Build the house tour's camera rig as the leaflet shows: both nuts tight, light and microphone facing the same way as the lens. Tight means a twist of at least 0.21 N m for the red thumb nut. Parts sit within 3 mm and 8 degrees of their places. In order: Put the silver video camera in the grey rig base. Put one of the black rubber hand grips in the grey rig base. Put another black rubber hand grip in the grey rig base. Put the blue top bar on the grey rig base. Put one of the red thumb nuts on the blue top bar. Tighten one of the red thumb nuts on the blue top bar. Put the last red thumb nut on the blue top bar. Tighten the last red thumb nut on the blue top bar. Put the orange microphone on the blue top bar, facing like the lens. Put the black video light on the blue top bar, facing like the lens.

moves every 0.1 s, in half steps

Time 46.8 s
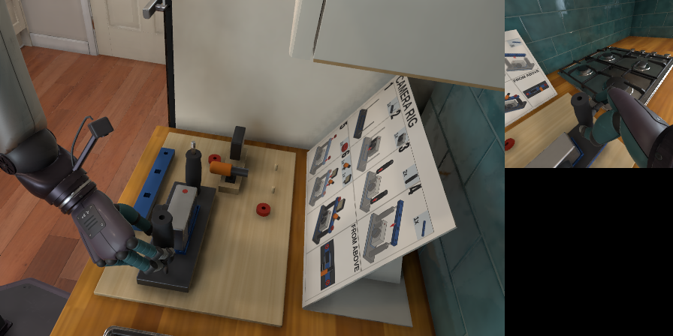C542 R477637346563573527539501408022t515527624i523565625m506565625r490542556l478542551e425514363

R497564499
R497546499
R497526499
R497514499
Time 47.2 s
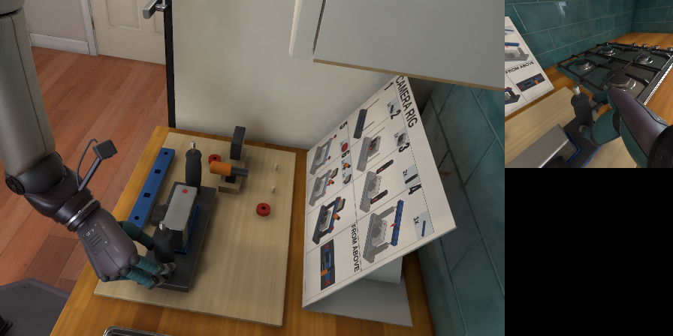C542 R477646346563573527539501408022t515527624i523565625m506565625r490542556l478542551e431523361

hold
Rt501528490m500488495r500501499
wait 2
Rt500514496i499492498m499494498
Rt500501500i499500500m499500500r500499500
Rt500498500i500502500m500502500
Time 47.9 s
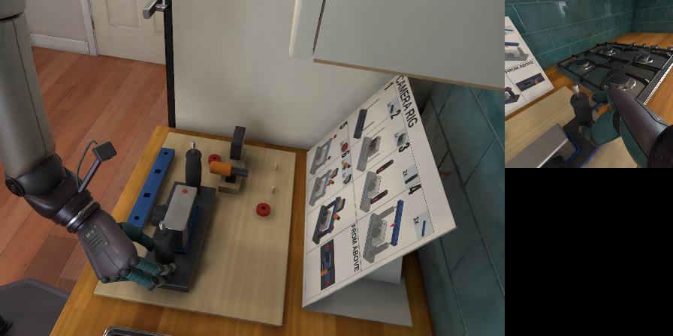C542 R477646346563573527539500408024t516526624i523565625m506565625r490543556l478542550e432523361

Rt500496500i500504500m500504500
Rt500492500i500509500m500509500r500499502l500499501
Ri500508500m500509500r500499506l500499503
Rt499496500i500505500m500505500r500499505l501498506
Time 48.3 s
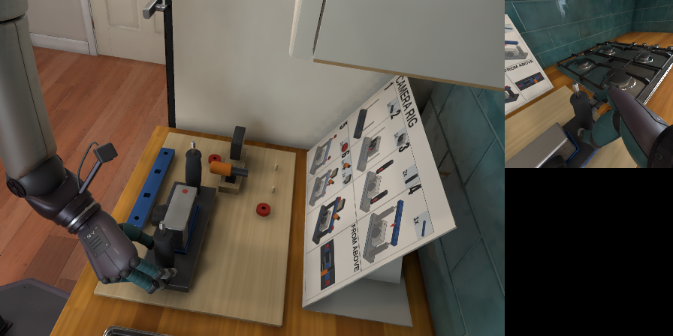C542 R477647346563573527539501408039t516519624i523574626m506574625r490541558l478541552e432524361

hold
Rt500501500r499501504l500499502
Rt500501500l500500502
hold
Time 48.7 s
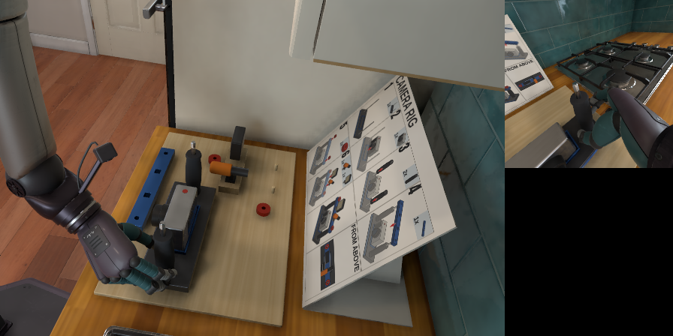C542 R477647346563573527539501408041t515519624i523575626m506575625r490541563l478539556e432524361

Rr500500502
Rl500500502
hold
Rr500499501
R483494493t500496500i500503500m500504500
R459484482
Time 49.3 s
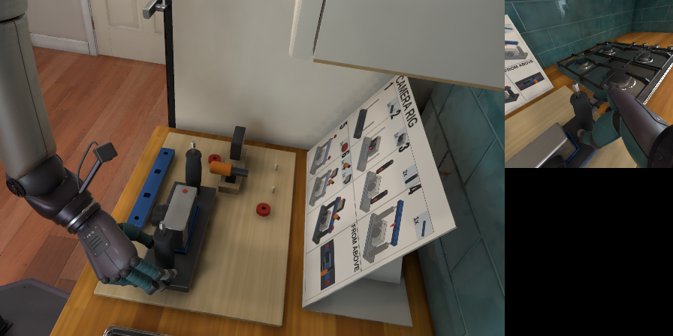C542 R477646346563573527539501408042t515518624i523576626m506576625r490541566l478539559e432523361

R442462477t500497500m500503500
R444434478500498500500e453438491
R456404486
R473376497498496501500
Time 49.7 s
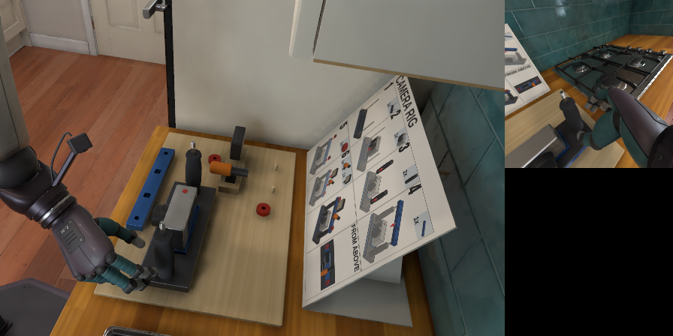C542 R470641343563573527539501408047t515515624i523578625m506579625r490540566l478539559e426516359

R486362505498496501500
R492358513497496502500
R495370521495492503500
R494388531493486505500
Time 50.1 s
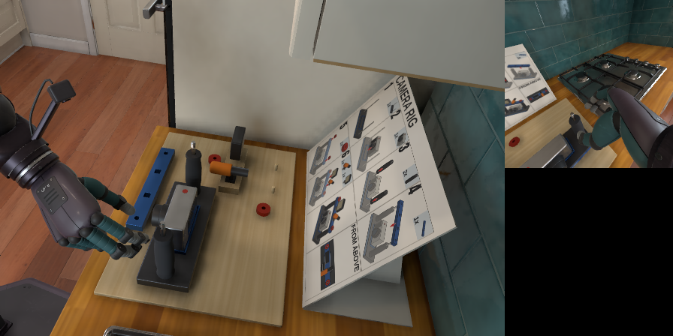C542 R468618344561574527541499409047t515515624i523578626m506579625r490540566l478539559e406497364

R494410543488478508500
R494434555485468513500
R495454567480462516500
R495474577478458518500
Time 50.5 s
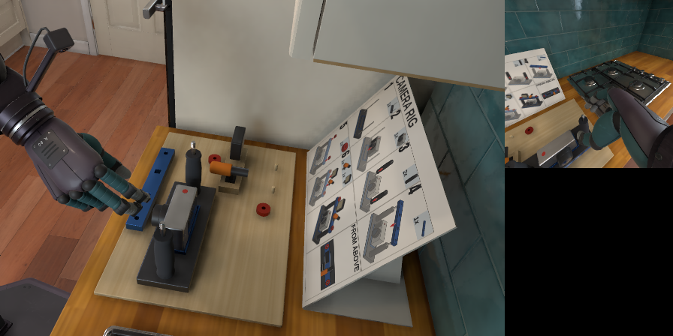C542 R467607352553580530553496416047t515515624i523578625m506579625r490540566l478539559e389488369

R495486584475456517500
R494492587475454517500
R493494588475454517500
R493496588476454519500
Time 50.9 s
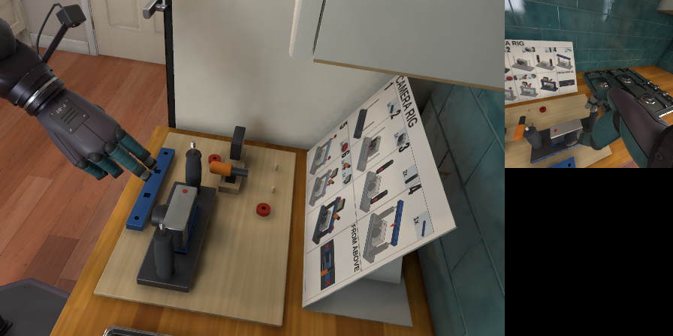C542 R466605363540587530570492429047t515515624i523578625m506579625r490540566l478539559e384486373

R493502588476456519500
R493510585476456519500
R494524582478456518500
R494540579480458516500
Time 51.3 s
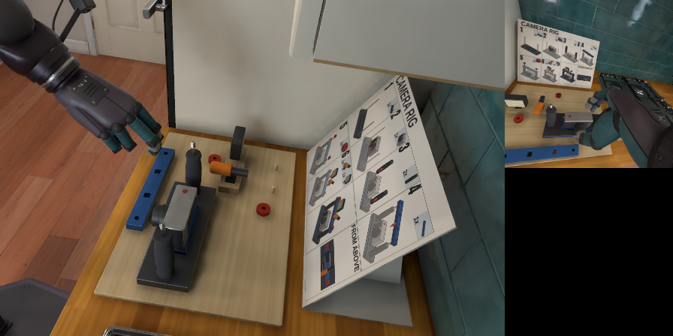C542 R464607378523594525587492451047t515515624i523578625m506579625r490540566l478539559e382486378

R495562574481462515500
R495584569482466513500
R494604565484470511500
R493622561485472510500e614568562
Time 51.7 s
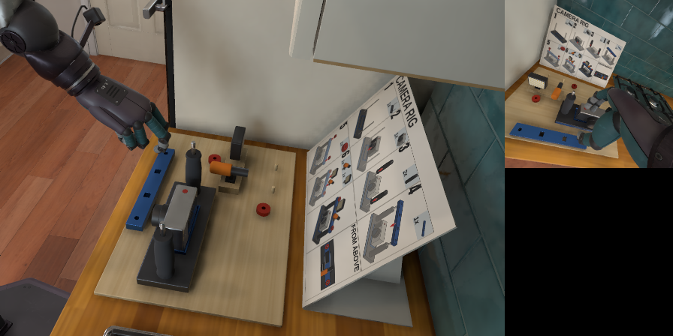C542 R463618389511598518595495469047t515515624i523578625m506579625r490540566l478539559e392490384

R494634558486472512500
R493640556488472511500
R493620546488478508500
R494580531493486505500
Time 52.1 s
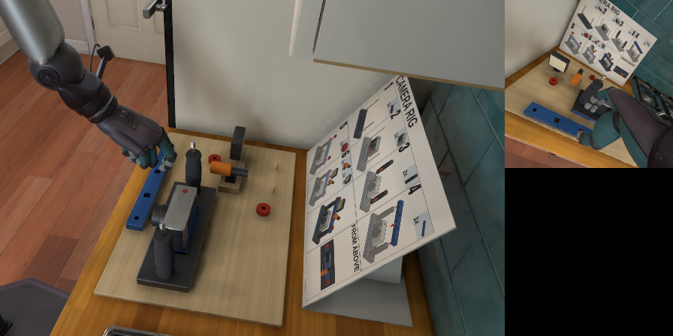C542 R463636396504599513598499482047t515515624i523578625m506579625r490540566l478539559e410503394

R496540515
R496514505498496501500
hold
hold
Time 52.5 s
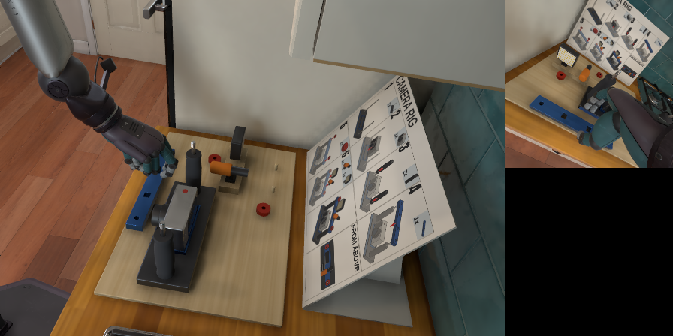C542 R462644399501599511599500486047t515515624i523578625m506579625r490540566l478539559e413507397

hold
hold
R498528501
R498556504
R499572506
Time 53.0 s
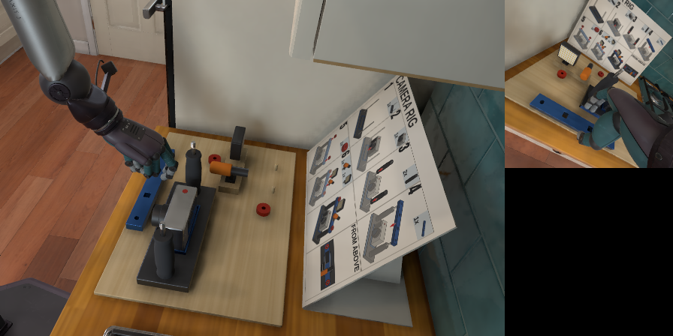C542 R462647399501599510599500487047t515515624i523578625m506579625r490540566l478539559e416510398

R500568507
R498548504
R498530501
hold
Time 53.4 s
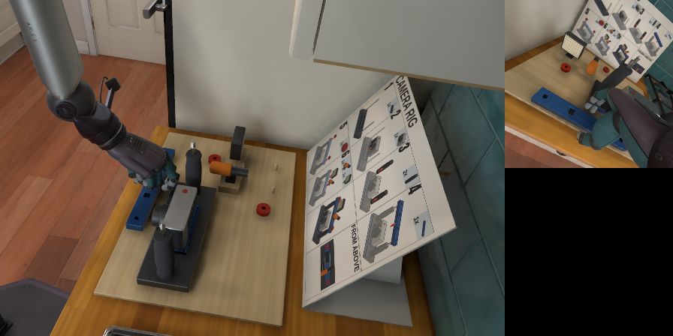C542 R463655400502599510599499486046t515515624i523578625m506577625r490540566l478539559e422517400

hold
Rm500503501
Rm500503502
Rm500504502
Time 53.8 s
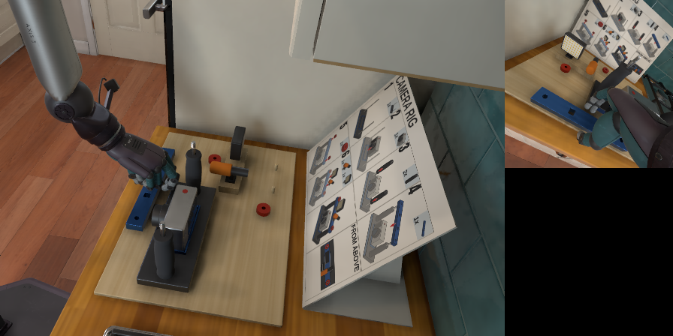C542 R463655400504599510599497486046t515515624i523578625m506576624r490540566l478539559e422518401

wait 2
R496518501501498509500m499505502
R496520501501498512500
R496522501
R496522498502500513500m500505503
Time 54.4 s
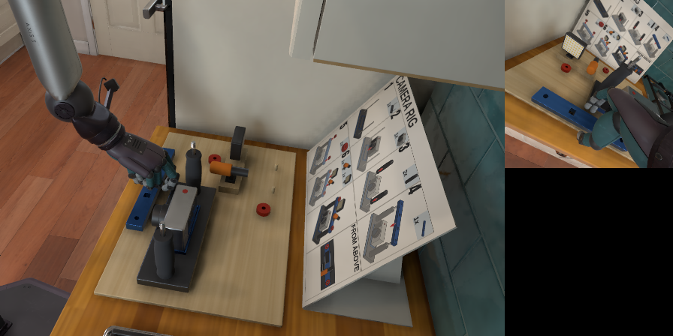C542 R463655401504600509599498487047t515515624i523578625m506577625r490540566l478539559e422518401

Rm500505503
hold
Rm500506503
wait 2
R497528499504498512500
R497532499505498514500
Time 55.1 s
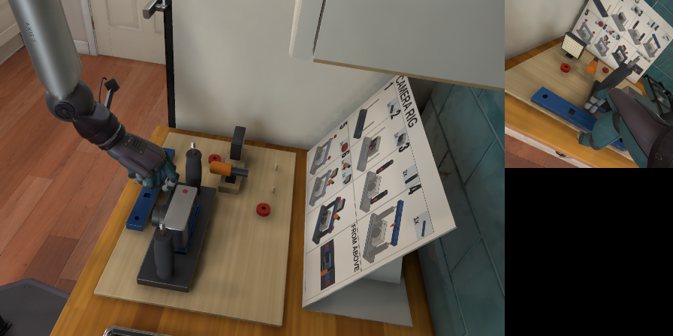C542 R463655400503600509599498486047t515515624i523578625m506577626r490540566l478539559e421518401

R496534498506500515500
R494534499504500517500m500507502
hold
R496534501m499508502
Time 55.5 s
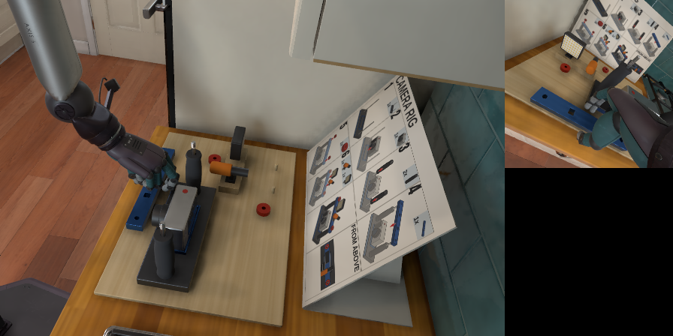C542 R463655400503599510599498486047t515515624i523578625m507577625r490540566l478539559e422518401

hold
hold
R496538501504498519500
R496542501m499508503
R493544500505498521500
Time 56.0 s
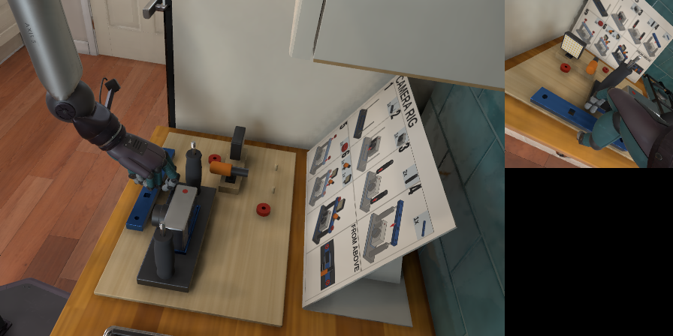C542 R463655400503599510599498486046t515515624i523578625m507576624r490540566l478539559e422518401

R502502499500500500500m498509504
hold
R504502499m498509504
hold
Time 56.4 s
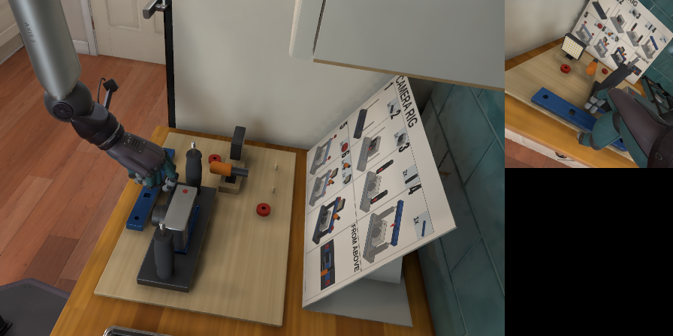C542 R463655401506599509599495486047t515515624i523578625m505577627r490540566l478539559e421518403

hold
R501504494504500509500t500504500i500498500m501498499
R499504496506500513500t501516498i500492499m501490496r500500498l501500499
Rt502530493i499485497m500483494r500500497l501500497
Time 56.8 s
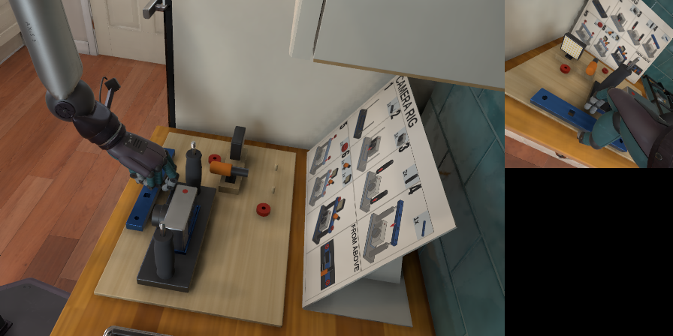C542 R464654400504599510599498486039t515520624i523575625m506574625r490540566l478539559e421517401

R495508496t503534489i499482496m500482494
R496508498502500506500t499492501i501503501m500504501r500500502l500500501
R496510498t499490502i501505502m500506502r500500502l500500502
R494512499t499489502i501506501m500507502r500500502
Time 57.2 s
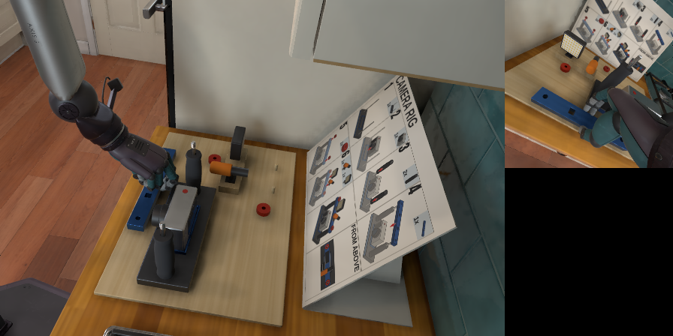C542 R463655400500599511599501486029t516525623i524570625m507569624r490540565l479539558e422517399

R496512498t500495501i500503500m500507502l500500501
R499508498t500501500i500500499m500507502
Rm500508502
Ri500499500
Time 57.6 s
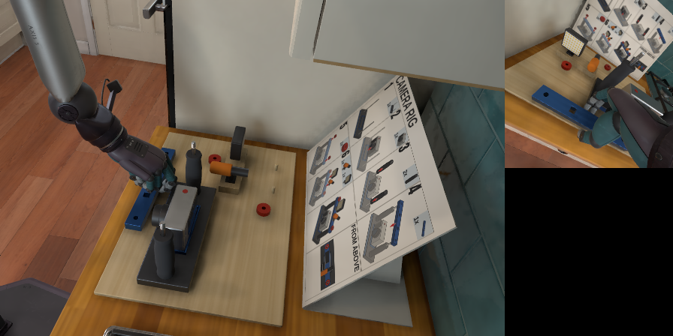C542 R462656400500599511599502486038t515519625i524574625m506571625r490540566l478539559e423518399

Rm500508501
Rm500509501
hold
Rt500507500i500494500m500504501
Rt500512499i500488500m500502500
Rt500504499i500498500m500499500
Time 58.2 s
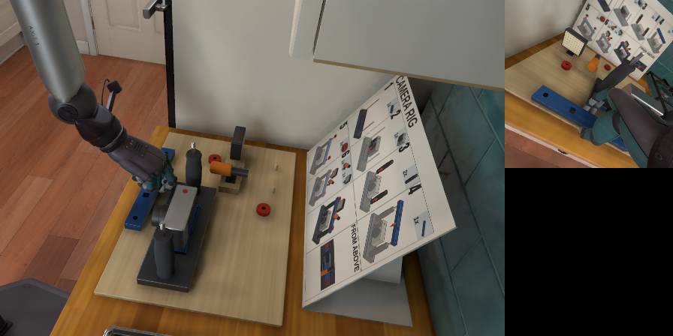C542 R463656400500599511599502486029t515525625i524569626m506570624r490540566l478539559e423518399

Rt501513496i499496498m500494498r500500498l501500499
Rt503527490i498490496m499489496r500500497l501500497
Rt504536485i498484495m499486495
Rr500500497l501500497
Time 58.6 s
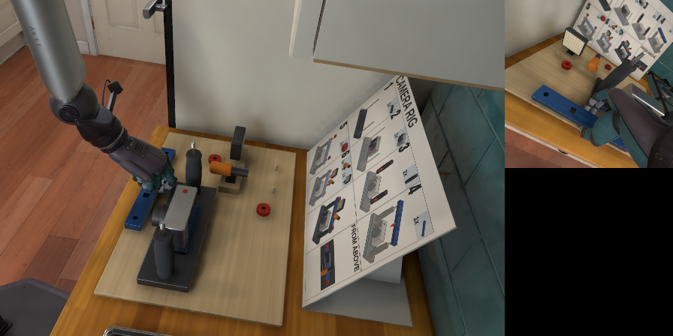C542 R463657400499599511599502486026t515527624i524568625m506568624r490540563l479539557e423518399

Rt504536485i498482495m499483494r500500497
Rl501501498
Rr500500497l500500498
hold
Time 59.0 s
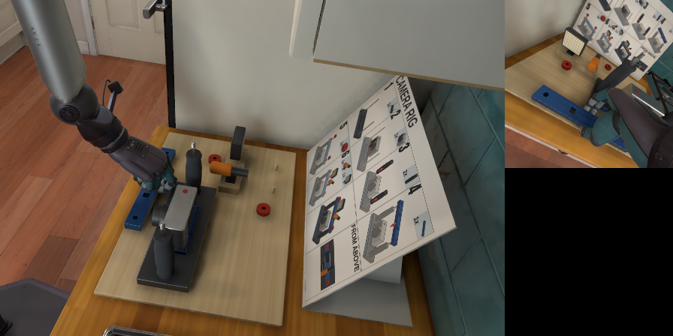C542 R463656400499599511599502486025t515527624i524568625m506567624r490540560l479540554e423518399

Rt504537484r500501497l500500498
hold
R499498498
R501488497r500501499l500501499
R501472497
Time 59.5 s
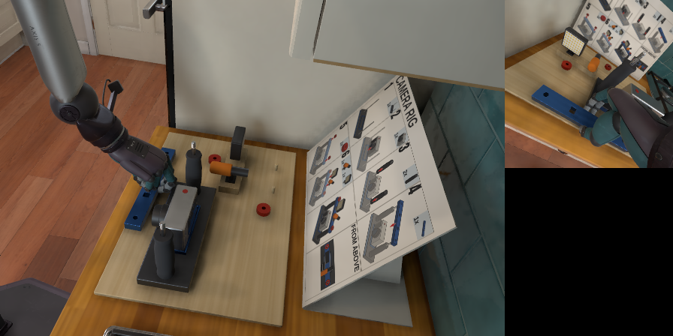C542 R463656400499599511599503486026t515527624i524568625m506568625r490541557l478541552e423518399

R501454497
R501436497r499501499l500501499
R499410496
R503382493
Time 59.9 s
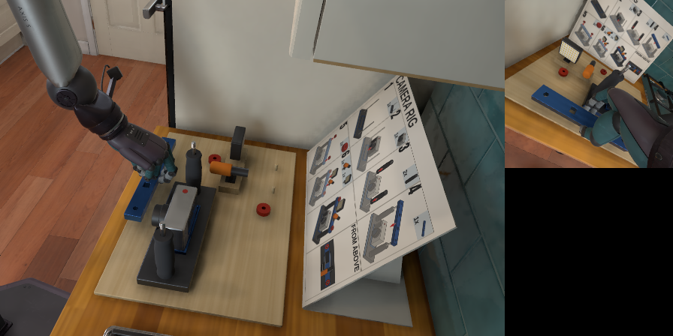C542 R463647400499599511599503486026t515527624i524568625m506568625r490542556l478542551e417511397

R504362492
R505356489
R509362482
R515376473
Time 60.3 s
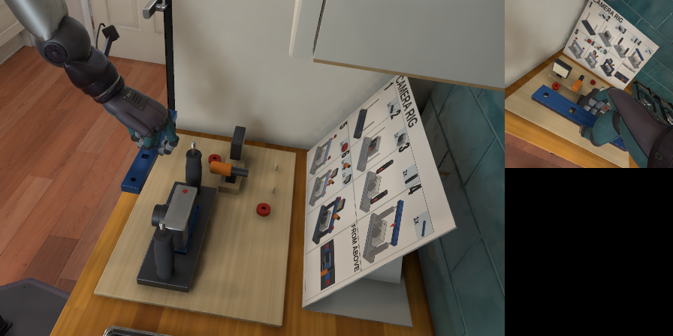C542 R465626398499599511599503486025t515527624i524568625m506568625r490542556l478542551e400496393

R525396456
R535418439
R548442418
R558464401
